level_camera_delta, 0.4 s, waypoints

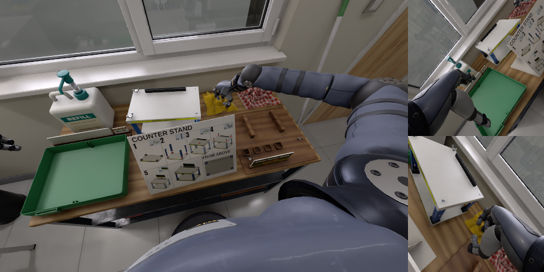R 82 509 516, 0 100 1, -62 -1 79, 14, tips 17 27 107, 17 68 108, 6 44 74, -10 40 66, -21 39 59. L -512 353 138, 0 100 0, -18 0 -98, 96, tips 15 12 123, 21 -104 125, 4 -106 125, -13 -107 121, -28 -104 102. Base. Head -20 57. Camera 735, 0 84 55, 100 0 0

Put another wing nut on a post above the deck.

R655550484500516500501t500499500i500500501m500500499r500500499l500499500 L500500500500500500499t500500500i500498500m500501500r500501501l500500500
